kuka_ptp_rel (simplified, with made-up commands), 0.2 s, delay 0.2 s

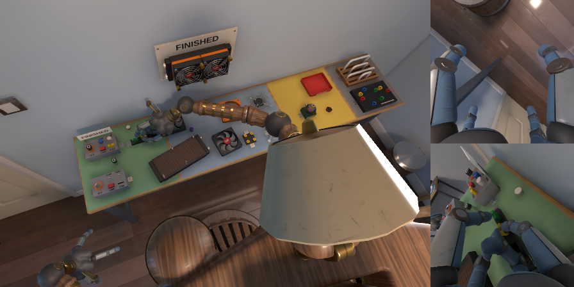R joints 3 61 -85 68 -81 43 -50, 656 356 887, -10 78 -62, 8 -62 -78, 0, tips 0 -45 179, 10 0 178, 0 -26 113, -13 0 180. L joints -29 -44 79 106 57 -93 -40, 168 680 733, 18 -17 -97, -98 -6 -17, 195, tips 0 110 179, 110 0 179, 0 -110 179, -110 0 179. Torso joints 360. Base. Camera 75 211 2048, 37 -15 -92, -23 -97 7

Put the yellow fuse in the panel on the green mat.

R: PTP_REL {A1 1.27, A2 1.19, A3 -1.13, A4 3.75, A5 -1.50, A6 -0.46, A7 3.92}
L: PTP_REL {A1 0.05, A2 -0.01, A3 -0.01, A4 0.04, A5 0.01, A6 -0.01, A7 -0.01}
